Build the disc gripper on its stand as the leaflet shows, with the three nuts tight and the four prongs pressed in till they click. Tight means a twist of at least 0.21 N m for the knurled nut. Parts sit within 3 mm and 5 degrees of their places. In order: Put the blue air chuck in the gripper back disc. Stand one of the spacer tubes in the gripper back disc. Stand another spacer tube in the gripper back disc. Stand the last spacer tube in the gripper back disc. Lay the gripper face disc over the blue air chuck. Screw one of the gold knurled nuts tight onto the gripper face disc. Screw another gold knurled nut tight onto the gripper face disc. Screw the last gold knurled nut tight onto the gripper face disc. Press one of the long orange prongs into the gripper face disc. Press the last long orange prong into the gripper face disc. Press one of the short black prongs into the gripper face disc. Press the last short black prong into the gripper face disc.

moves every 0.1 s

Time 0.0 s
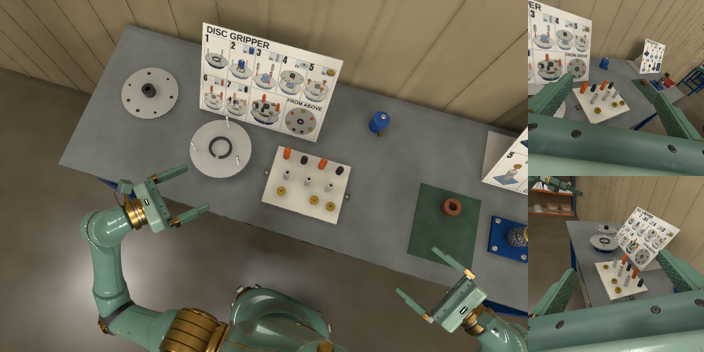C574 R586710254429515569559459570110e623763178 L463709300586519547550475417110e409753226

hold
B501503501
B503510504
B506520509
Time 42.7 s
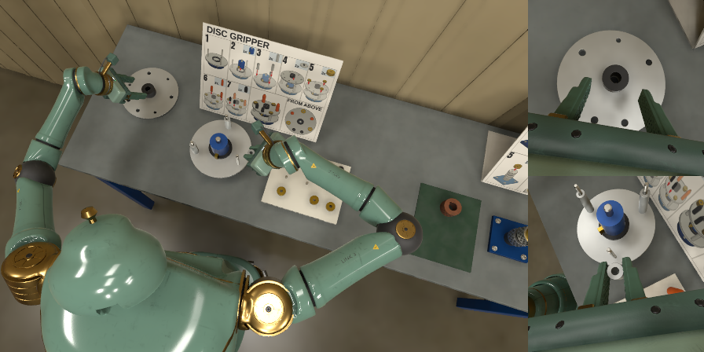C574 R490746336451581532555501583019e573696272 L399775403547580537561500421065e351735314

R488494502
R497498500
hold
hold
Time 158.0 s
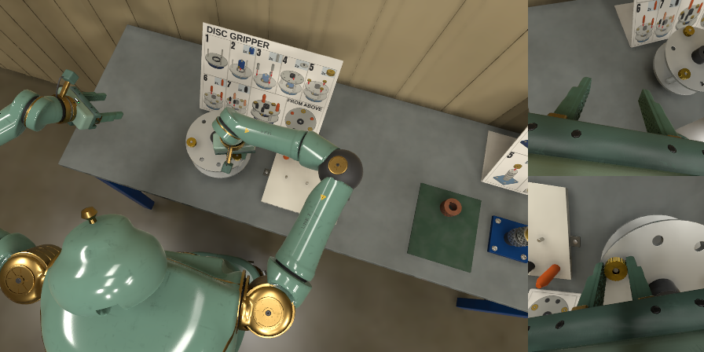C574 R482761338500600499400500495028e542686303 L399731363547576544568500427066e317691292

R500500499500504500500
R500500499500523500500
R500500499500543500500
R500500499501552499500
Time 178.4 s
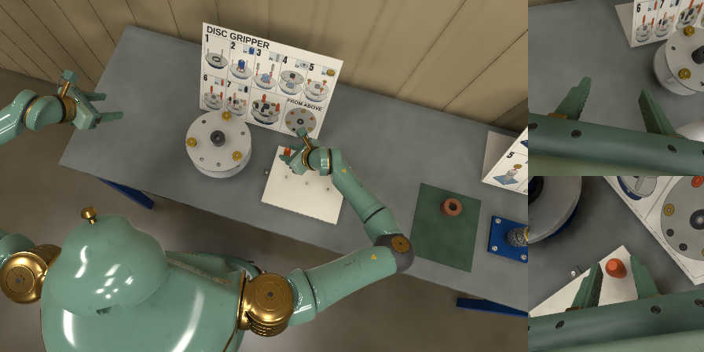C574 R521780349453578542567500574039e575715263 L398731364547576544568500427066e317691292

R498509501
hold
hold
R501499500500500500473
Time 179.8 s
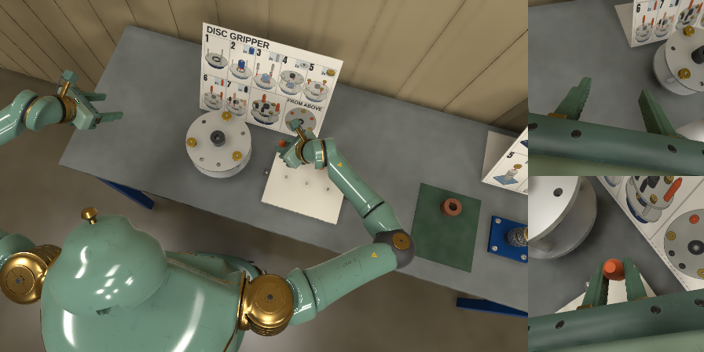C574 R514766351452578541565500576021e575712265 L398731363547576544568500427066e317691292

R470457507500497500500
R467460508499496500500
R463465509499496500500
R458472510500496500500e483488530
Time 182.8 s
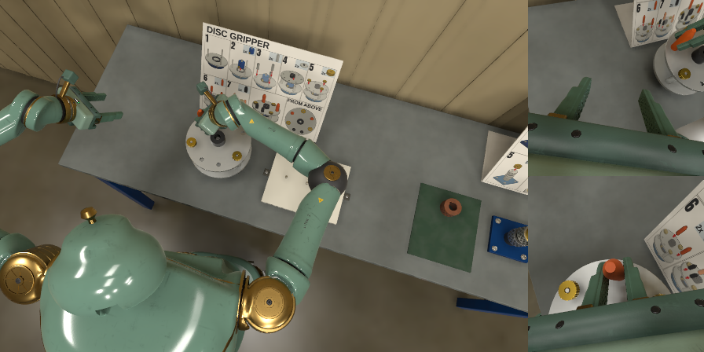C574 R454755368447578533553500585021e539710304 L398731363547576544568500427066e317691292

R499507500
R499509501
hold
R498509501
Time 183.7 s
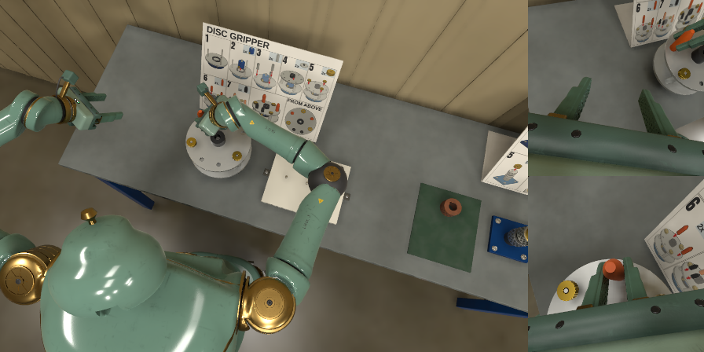C574 R454755368447578534553500585021e540711304 L398731363547576544568500427066e317691292

R501497500
hold
hold
R501497500500500500517
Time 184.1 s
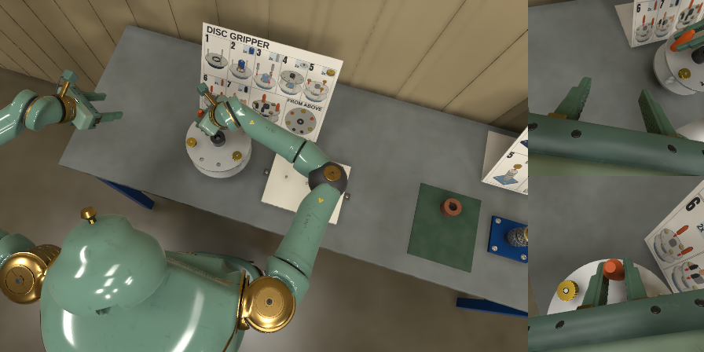C574 R454755368447578534553500585024e540711304 L398731363547576544568500427066e317691292

hold
hold
hold
R500494499
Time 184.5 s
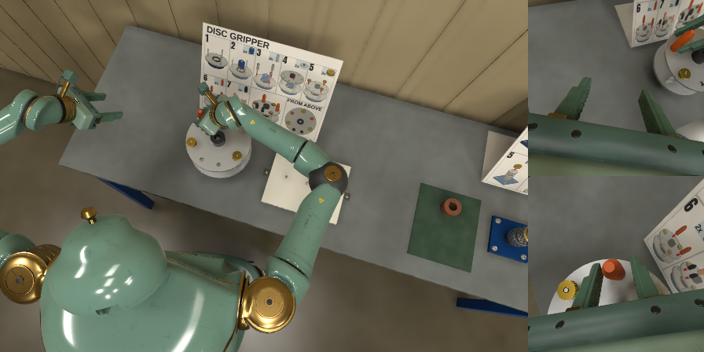C574 R455755368447578534553500585038e540710304 L398731363547576544568500427066e317691292

R500485499500501500500
R503473499500503500500
R507461498500504499500
R515457496500504499500
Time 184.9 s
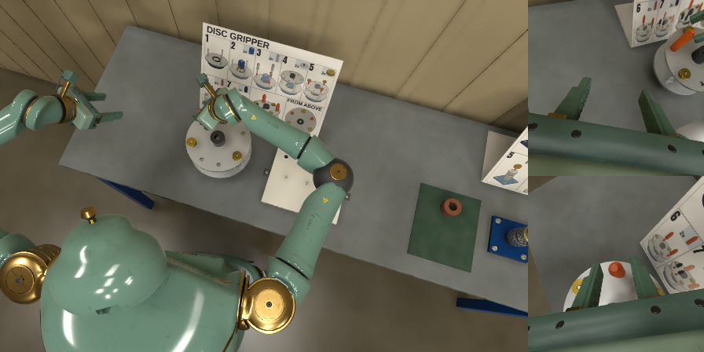C574 R457741368449578536557499582038e542704304 L398731363547576544568500427066e317691292

R525459492500504500500
R535468488499504500500
R543480486499505500500
R547489485500504500500
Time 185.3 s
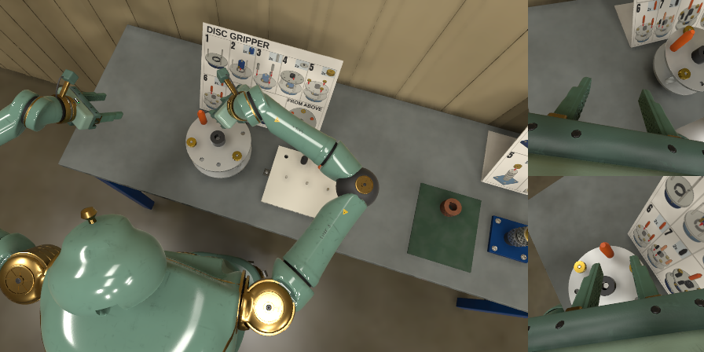C574 R473729362451578540563500578038e553697296 L398731363547576544568500427066e317691292

R549496484500503500500
R549500483499503500500e532498466
R549501483499504500500
R550503483499504500500
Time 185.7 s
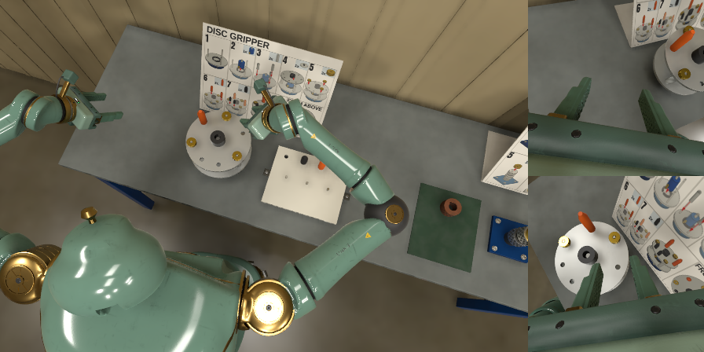C574 R495728355453578542567500574038e567696281 L398731363547576544568500427066e317691292

R549507483499503500500
R548512484499503500500
R547517484500504500500
R544521485500504499500
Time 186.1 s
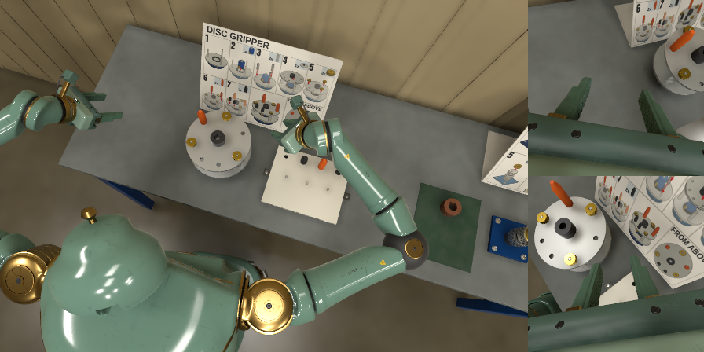C574 R516734348456578545571500570038e577699264 L398731363547576544568500427066e317691292

R542525485499504499500
R540529486499503500500
R538533487500503500500
R536535488500504500500
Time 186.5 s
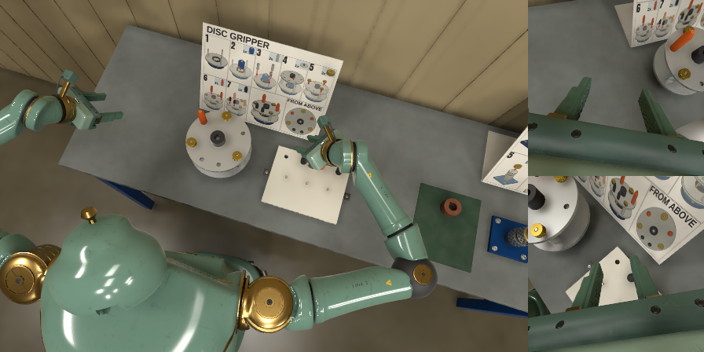C574 R533748342458578547575500567038e581702250 L398731363547576544568500427066e317691292

R535535488499504500500
R535535487499503500500
R535534488500503500500
R530530490500503500500
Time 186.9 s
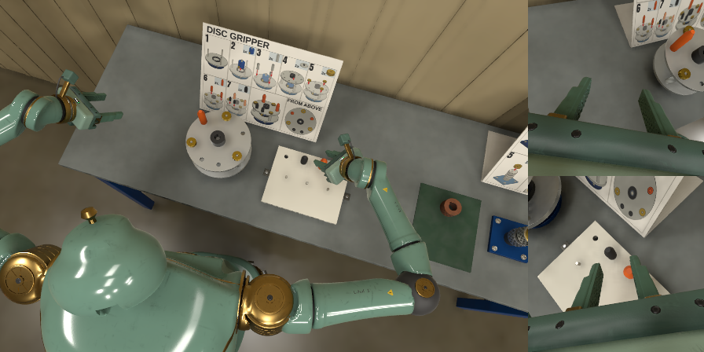C574 R549763337460578548578501563038e582704241 L398731363547576544568500427066e317691292

R522522492500503499500
R513513495
R505505498
hold
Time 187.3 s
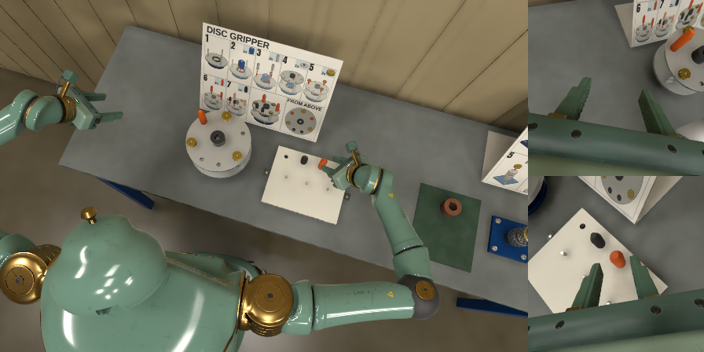C574 R553768335462578549579500561038e582704239 L398731363547576544568500427066e317691292

hold
R497505502
R495513505
R493522509
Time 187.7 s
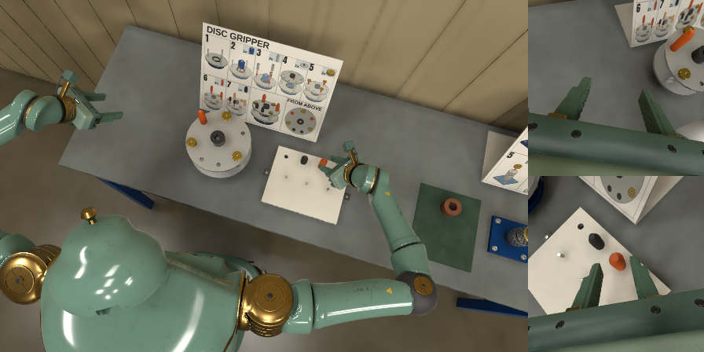C574 R552772337462578549579500561038e581705241 L398731363547576544568500427066e317691292

R491527511
R494523508
R497516504
R498508501e499501506
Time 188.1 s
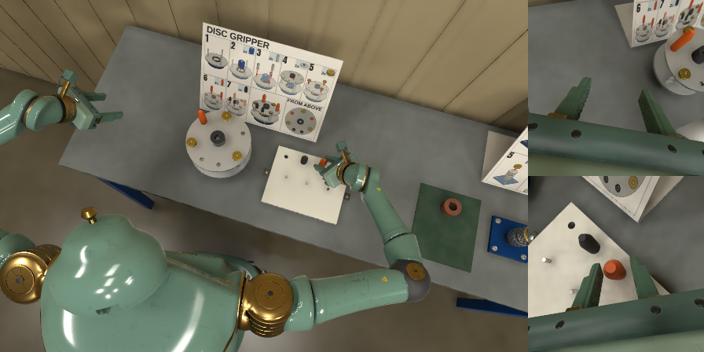C574 R550782340462579549579500561038e580710247 L399731363547576544568500427066e317691292

R499503500e500498503
hold
R500499499500500500474
R500499499
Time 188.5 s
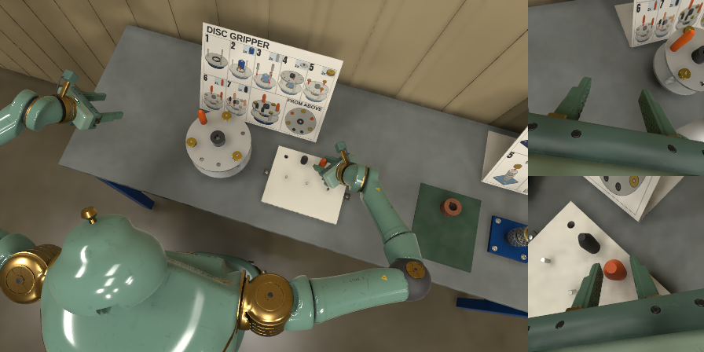C574 R549782340462578549579500561024e580709248 L398731363547576544568500427066e317692292

hold
hold
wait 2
R500491500
R498482501
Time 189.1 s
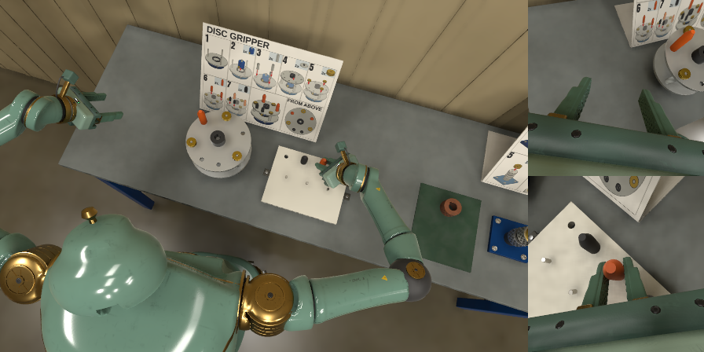C574 R550780340462578549579500561021e580709247 L399731363547576544568500427066e317692292

R487473502500499500500
R476467504500497500500
R469466506500497500500
R466467507500497500500
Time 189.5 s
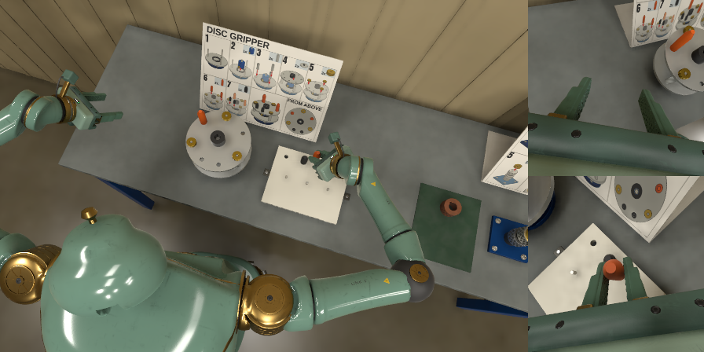C574 R540767342461578548577500563021e581706248 L398731363547576544568500427066e317692292

R463470507499496500500
R460473508499496500500
R458479508500496500500
R456483509500496500500e492496528
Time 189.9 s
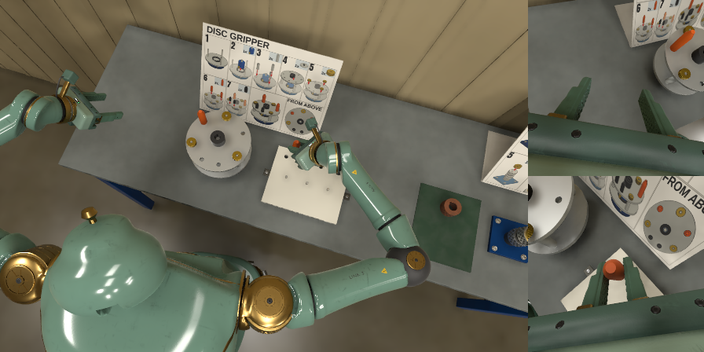C574 R523756346458579545574500568021e579705257 L398731363547576544568500427066e317691292

R454486509500496500500e489495532
R453489509500496500500
R454490508500496500500
R457491508501497500500
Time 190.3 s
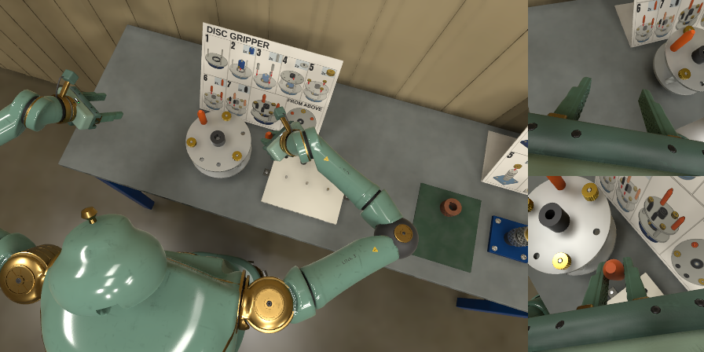C574 R502751350456579542569500572021e573704271 L398731363547576544568500427066e317691292

R467492506501498500500
R478494504500498501500
R489497502
hold
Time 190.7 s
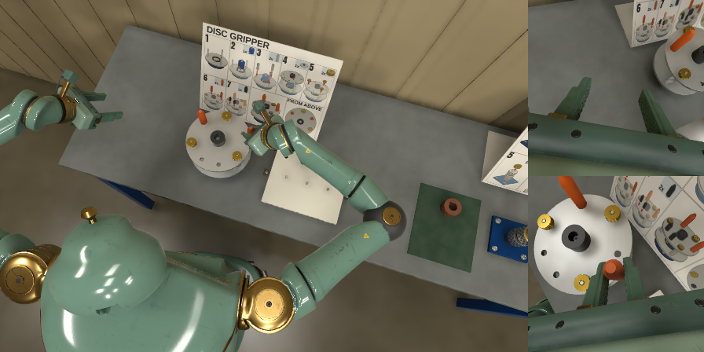C574 R492748352454579541567501574021e569704279 L398731363547576544568500427066e317691292

hold
hold
R493501506
R487504512
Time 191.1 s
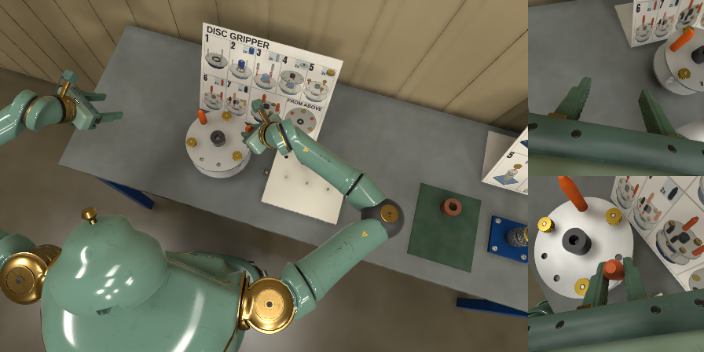C574 R490749354454579541567501574021e568704281 L399731363547576544568500427066e317692292

R485507514501500499500
R487508512
R492506507
R498504502
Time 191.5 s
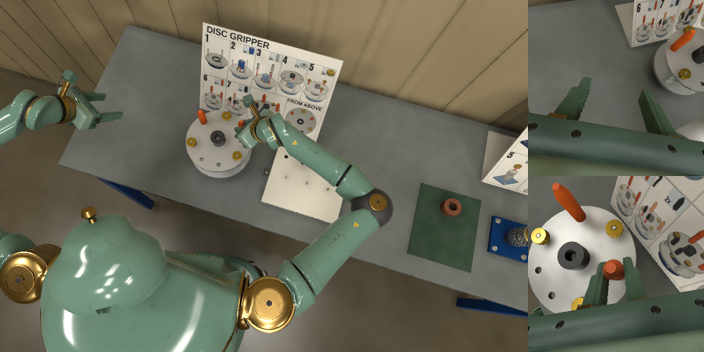C574 R485752359455579541567500574021e563706286 L398731363547576544568500427066e317692292

R500505499
R500506499
R500506500
R500507500
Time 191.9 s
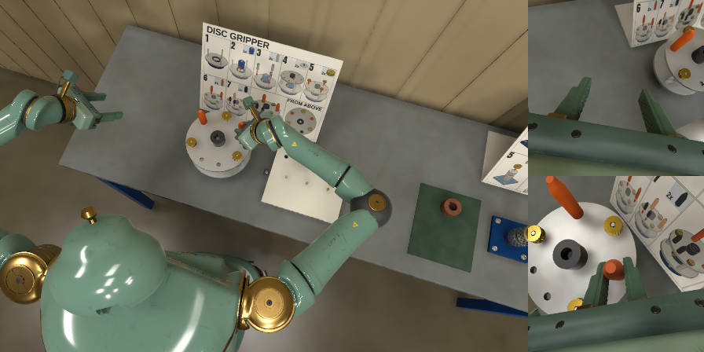C574 R485755359455579541567500574021e563707286 L398731363547576544568500427066e317692292

R499507500
R499509500
hold
hold
